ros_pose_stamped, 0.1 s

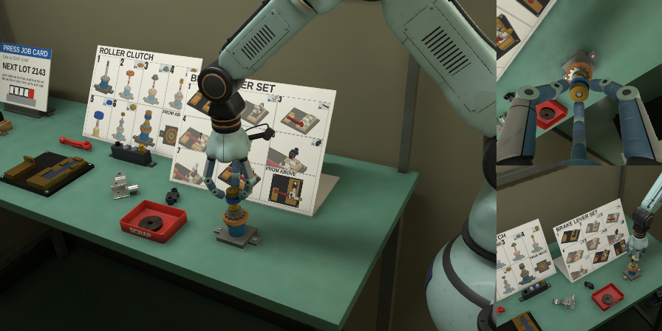R 495 138 129, 0 0 -100, -47 88 0, 36, tips 0 -26 147, 23 13 147, -23 13 147. Base. Camera -124 800 714, 56 -65 -50, -78 -62 -7
pose: {position: {x: 0.4950, y: 0.1378, z: 0.1285}, orientation: {x: -0.241, y: 0.970, z: 0.002, w: 0.001}}
gripper: {position: 0.0357}
thumb: {thumb_x: 0.0000, thumb_y: -0.0259, thumb_z: 0.1465}
index: {index_x: 0.0226, index_y: 0.0126, index_z: 0.1469}
middle: {middle_x: -0.0226, middle_y: 0.0126, middle_z: 0.1465}
base: {forward: 0.0000, left: 0.0000, turn_left: 0.000}

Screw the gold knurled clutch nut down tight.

pose: {position: {x: 0.4950, y: 0.1378, z: 0.1275}, orientation: {x: -0.241, y: 0.971, z: 0.002, w: 0.001}}
gripper: {position: 0.0266}
thumb: {thumb_x: 0.0000, thumb_y: -0.0209, thumb_z: 0.1465}
index: {index_x: 0.0176, index_y: 0.0096, index_z: 0.1469}
middle: {middle_x: -0.0186, middle_y: 0.0106, middle_z: 0.1465}
